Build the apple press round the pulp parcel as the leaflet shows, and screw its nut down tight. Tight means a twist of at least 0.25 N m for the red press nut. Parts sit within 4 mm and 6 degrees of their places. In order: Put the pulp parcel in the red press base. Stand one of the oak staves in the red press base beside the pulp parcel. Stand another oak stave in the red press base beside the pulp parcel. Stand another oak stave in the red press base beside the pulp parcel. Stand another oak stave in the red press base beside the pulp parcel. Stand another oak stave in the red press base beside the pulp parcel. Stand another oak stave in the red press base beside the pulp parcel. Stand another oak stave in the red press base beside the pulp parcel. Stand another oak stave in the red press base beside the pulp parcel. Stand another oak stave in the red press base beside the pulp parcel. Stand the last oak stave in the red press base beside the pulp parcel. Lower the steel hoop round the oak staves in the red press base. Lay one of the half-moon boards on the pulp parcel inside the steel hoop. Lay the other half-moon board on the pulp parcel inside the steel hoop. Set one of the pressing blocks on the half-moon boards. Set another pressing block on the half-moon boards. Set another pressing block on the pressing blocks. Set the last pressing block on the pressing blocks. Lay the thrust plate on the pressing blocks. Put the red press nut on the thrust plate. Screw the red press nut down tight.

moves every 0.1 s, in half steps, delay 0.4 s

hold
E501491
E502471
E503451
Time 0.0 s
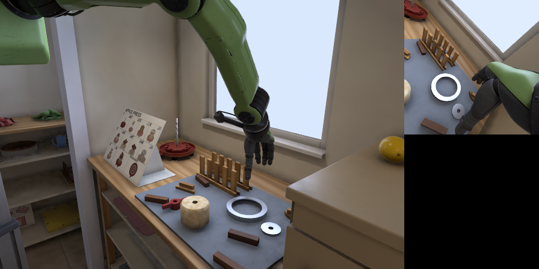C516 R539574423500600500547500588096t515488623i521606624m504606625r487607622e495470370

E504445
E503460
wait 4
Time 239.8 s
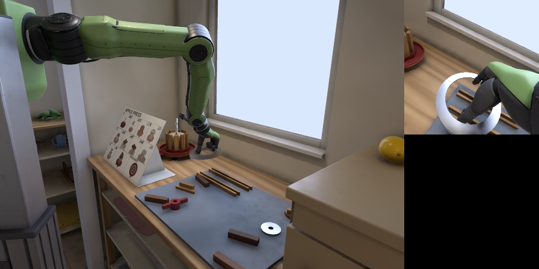C516 R503596520487597519574497567053t516502627i515597626m506544574r490540566e497490452

R526428529519520480500t500460484
R525452520513516486500
R523468512508512491500
R526474506505510493500t501460483e506562443
R514486508502510496500e499642402
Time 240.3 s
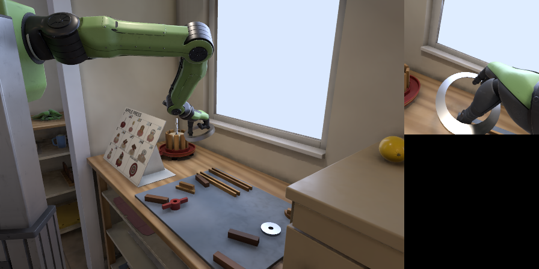C516 R499576532509592539579469553052t517503627i515597626m506544574r490540566e497490451

R499494514500510500500e481658430
R495488524500512500500
R489488541499512503500
R479500556495512507500t500461483
R470508564491508512500
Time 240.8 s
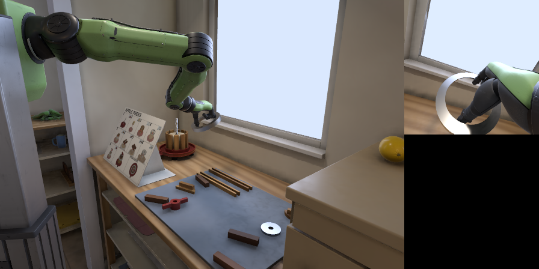C516 R506568535522587544581459541053t516502627i515597626m506544574r490540566e498502442

R457510573490500515500
R442510580491494517500
R431506584491488517500t501460483
R428502583493486516500
R428498583495484515500
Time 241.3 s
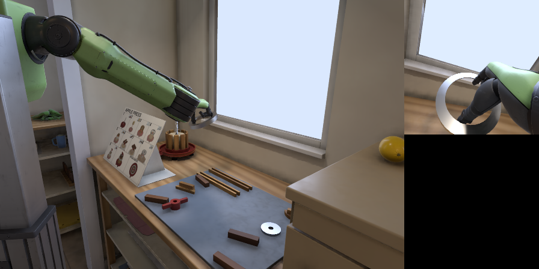C516 R501568547521590538587466534053t516502627i515596626m506544574r490540566e484535446

R430496582495482515500t500459482
R430492582495482512500t501459482
R432492583497482511500i502535482
R433494585497482511500
R439498586498484513500t501460482
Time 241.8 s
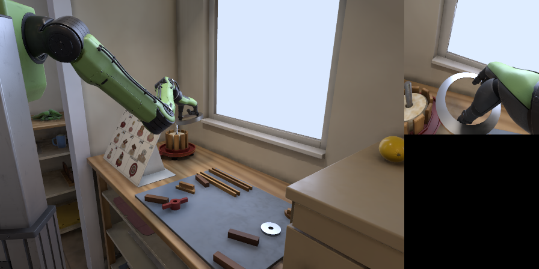C516 R484570568504595531587482545053t516502627i515597626m506544574r490540566e463548469

R453510587496488514500
R468522581496492514500i501535482
R483518554499496510500
R495508519500500504500
hold
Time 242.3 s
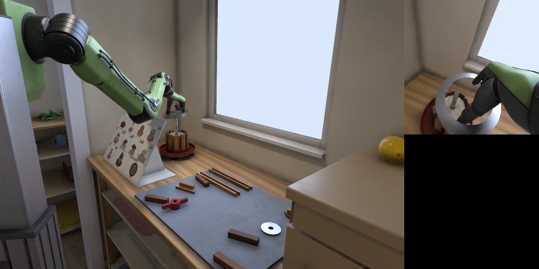C516 R466569589488596526580494559054t516501626i516596627m506544574r490540566e446544490

Ri500535482
hold
hold
hold
hold
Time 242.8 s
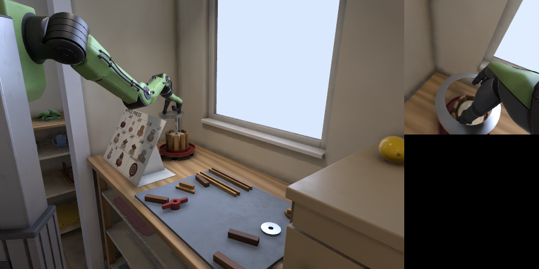C516 R461573601481595523578501562054t516501626i516596627m506544574r490540566e440535500

hold
Rt501461483 B500500497
B500500490
Ri501535482 B500500483
B500500485
